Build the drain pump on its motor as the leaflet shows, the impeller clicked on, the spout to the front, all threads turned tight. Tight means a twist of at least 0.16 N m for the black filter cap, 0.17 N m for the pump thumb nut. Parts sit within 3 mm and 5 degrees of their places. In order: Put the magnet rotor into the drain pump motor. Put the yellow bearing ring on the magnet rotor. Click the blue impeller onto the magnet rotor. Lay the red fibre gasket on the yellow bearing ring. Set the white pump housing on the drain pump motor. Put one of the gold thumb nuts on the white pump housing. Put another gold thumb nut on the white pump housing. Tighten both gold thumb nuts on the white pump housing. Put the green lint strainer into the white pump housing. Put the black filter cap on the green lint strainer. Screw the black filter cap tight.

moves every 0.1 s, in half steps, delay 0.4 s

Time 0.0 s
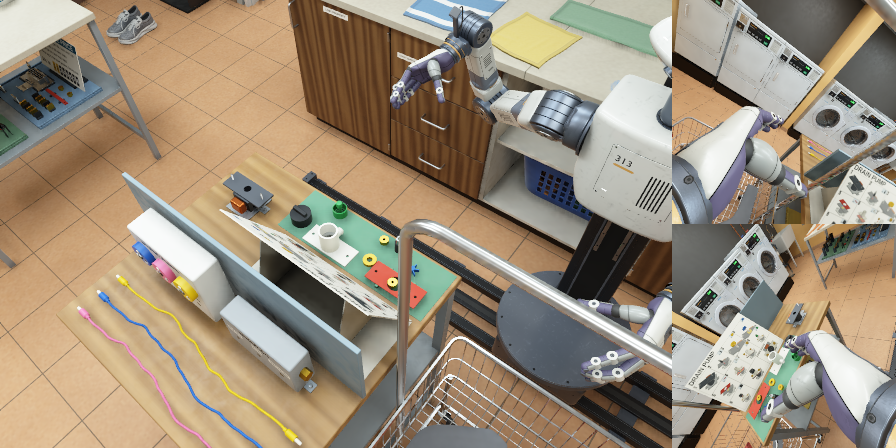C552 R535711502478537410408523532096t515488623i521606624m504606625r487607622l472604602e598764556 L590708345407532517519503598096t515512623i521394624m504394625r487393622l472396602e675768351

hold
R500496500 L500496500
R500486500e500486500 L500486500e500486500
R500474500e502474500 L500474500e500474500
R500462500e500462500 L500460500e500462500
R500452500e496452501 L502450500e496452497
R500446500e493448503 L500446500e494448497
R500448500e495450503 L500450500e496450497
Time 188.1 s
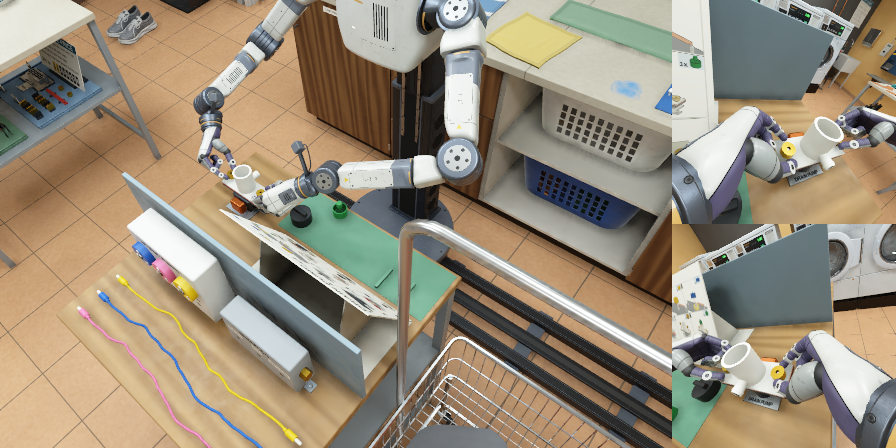C552 R405767505562557447435500424010t513530624i515564625m507545562r490543556l478542551e426743624 L431767483442558557571500571019t515477624i515429625m506457574r490460566l478461559e556723460

R500496500t500499500m500500506l500500503 L502496500
R500478502t500502500i500498500m500500505r500500504l500500503 L510478498
R501452506m500499504r500500502l500500502 L527460494e527474482
R503426523502500502500r500500502 L565468488496498497500e562472481
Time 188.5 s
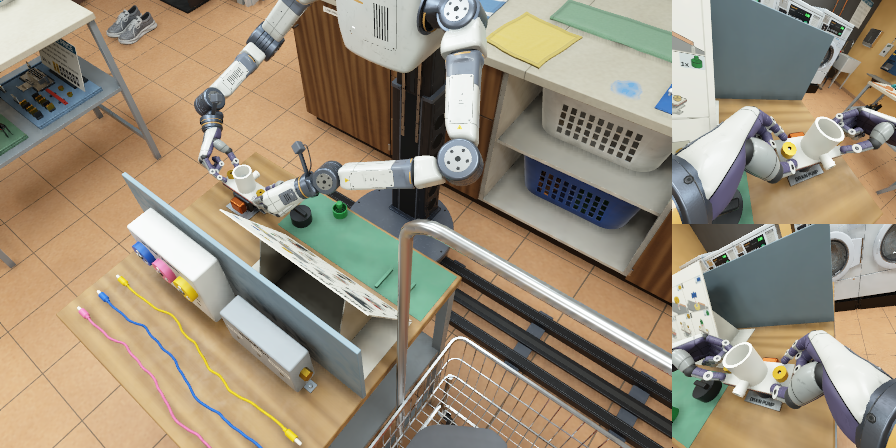C552 R406767504562557447435500424024t515520624i515574625m507544567r490542559l478541554e426743624 L431767483442558557571500571019t515477624i515429625m506457574r490460566l478461559e556723460

R504412541503500505500 L600490483495496495500e595478491
R506420568505500507500r500500502l501500501 L620504480495496495500e613478500
R508440588507500509500 L624506481497496495500e614472506
R508466603509500509500 L624508481497496495500
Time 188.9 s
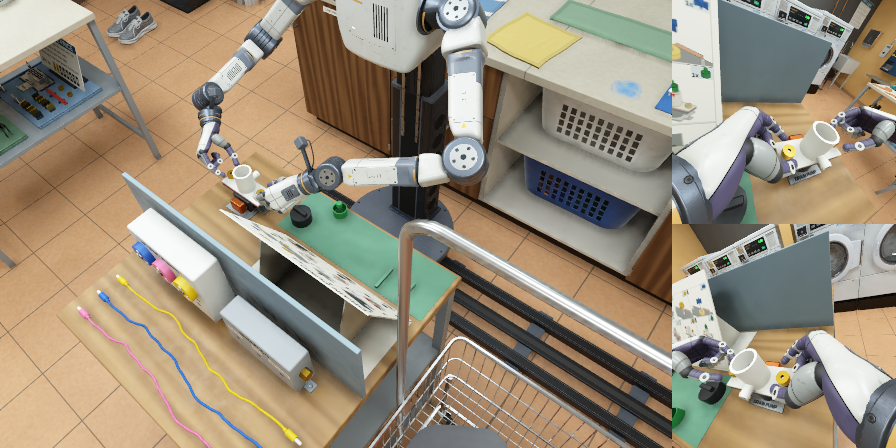C552 R406761505562557447435500424022t515521624i515572625m507544573r490541564l478540558e425742625 L434762482442558557570500571019t515477624i515429625m506457574r490460566l478461559e559721458

R507484608509498509500l500499501 L620506480497496495500
R507486608509498507500 L619506480495498495500
R509480599507498507500 L612506481495498495500
R508478576505498507500 L592506484497498495500
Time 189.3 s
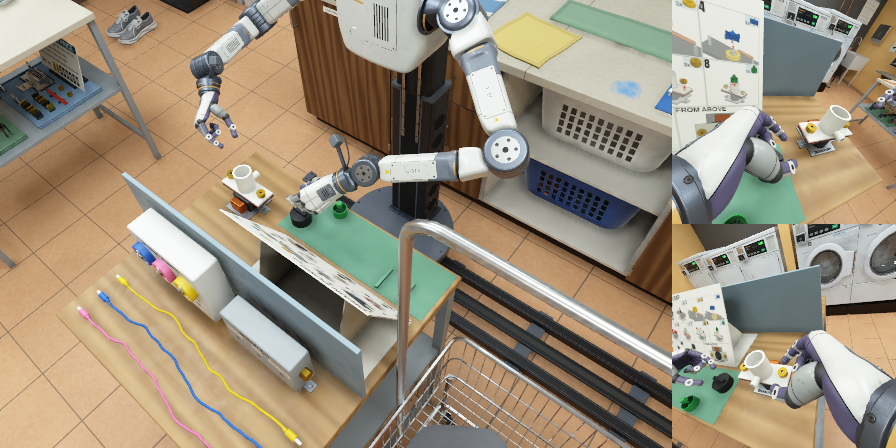C552 R407748518559562448434500425022t515521624i515572625m507544574r490541566l479540559e421732638 L456762478442562553568500573019t515477624i515429625m506457574r490460566l478461559e580716457

R504484553505498505500 L564506490
R500492528 L531504495500500498500
hold
hold
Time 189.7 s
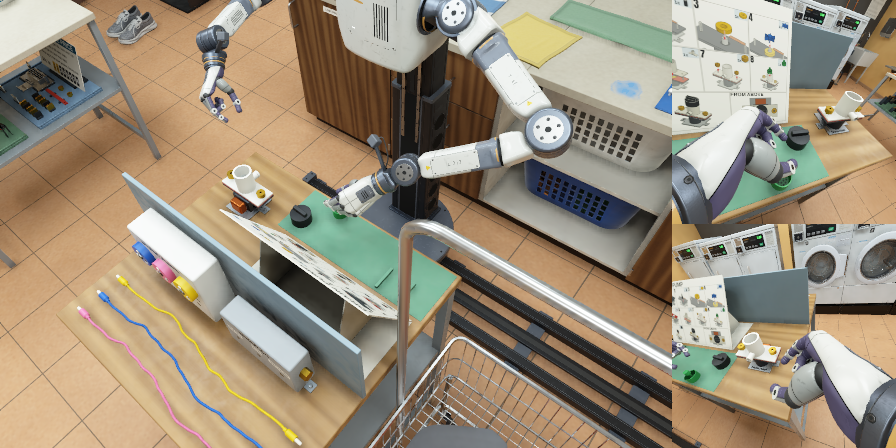C552 R408744539555569452434500425022t515521624i515572625m507544574r490541566l478539560e424717659 L480763474443566549566501575019t515477624i515429625m506457574r490460566l478461559e602707462

hold
hold
hold
L500500498
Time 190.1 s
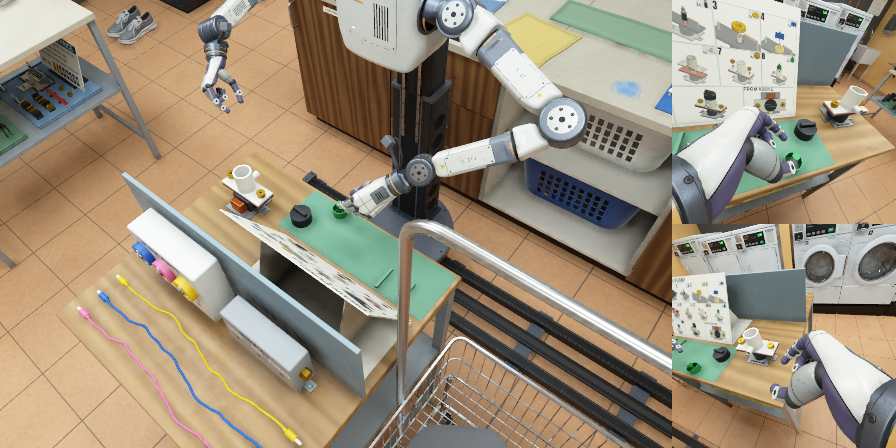C552 R409741547554571454435500424022t515521624i515572625m507544574r490541566l478539560e428714664 L489764472444567549566500575019t515477624i515429625m506457574r490460566l478461559e609702464

hold
L500500498
hold
L502500500
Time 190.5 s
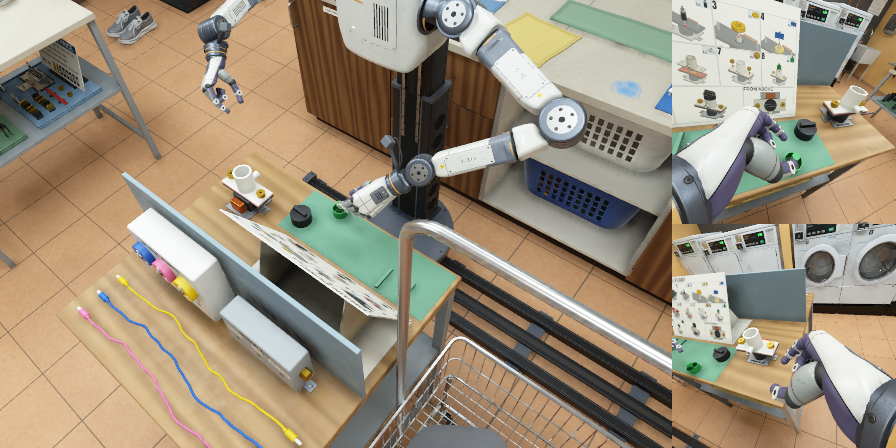C552 R409741547554571454435500424022t515521624i515572625m507544574r490541566l478539560e428714664 L489764472444567549566500575019t515477624i515429625m506457574r490460566l478461559e608702464

hold
hold
L493516507t501498500i500501500
L484532514500498500500t501491499i501507499m500500498r500500499l501500499
L479540517t501497500i500502500m500500499r500500501l501500500
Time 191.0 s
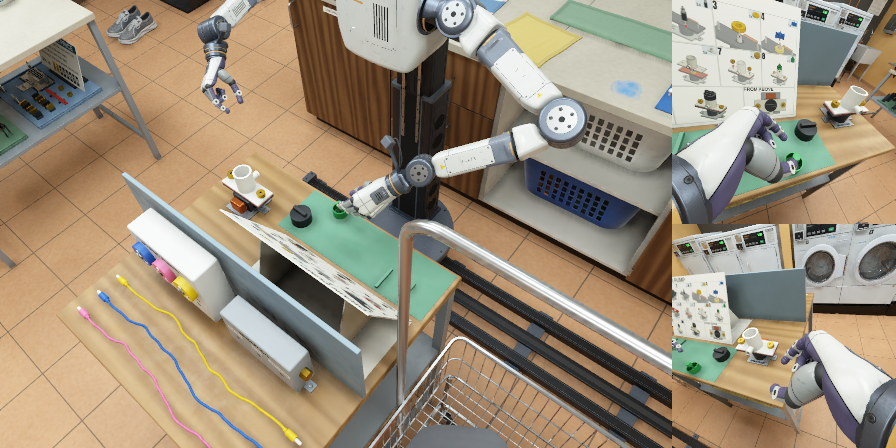C552 R409741547554571454435500424022t515521624i515572625m507544574r490541566l478539560e428714664 L489764472444567549566500575019t515477624i515429625m506457574r490460566l478461559e609702464

L481536515t501491498i501509498m500500498r500500498l500500499
L484532514t499504501i499498501m500500501r500500501l500500501
L486526512i499497501
L491516509t499506501
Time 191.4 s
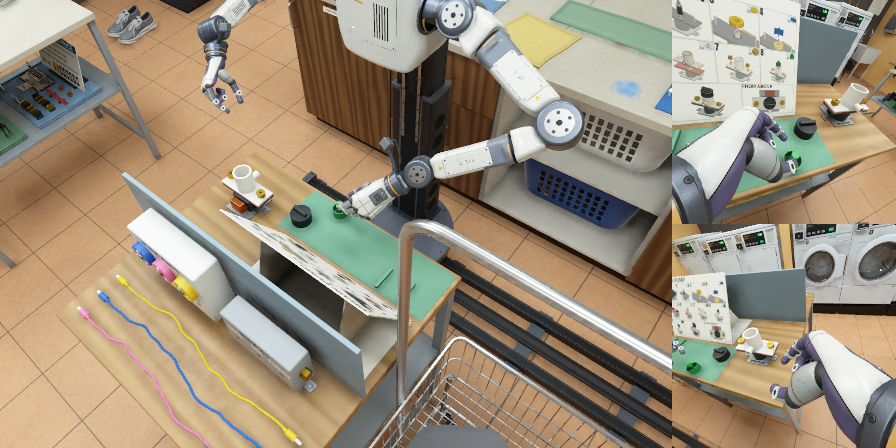C552 R409741547554571454435500424022t515521624i515572625m507544574r490541566l478539560e428714664 L488766473444567549566500575018t515476624i515430625m506457574r490460566l478461559e607706465

hold
hold
hold
hold
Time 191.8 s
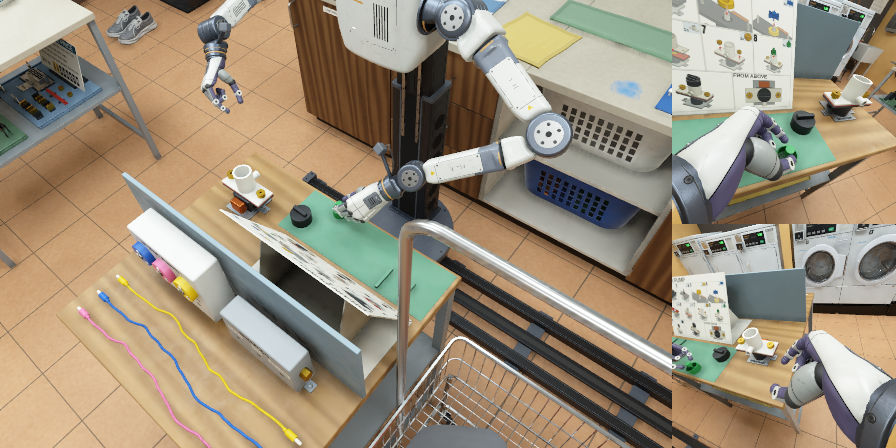C552 R409741547554571454435500424022t515521624i515572625m507544574r490541566l478539560e428714664 L484774476443567549565500576013t515473624i516433625m506457574r490460566l479461559e604713467

Lt500494500i500506500
hold
Li500506500
Lt500496500i500506500
Lt500496500i500506500
Lt500496500i501506500
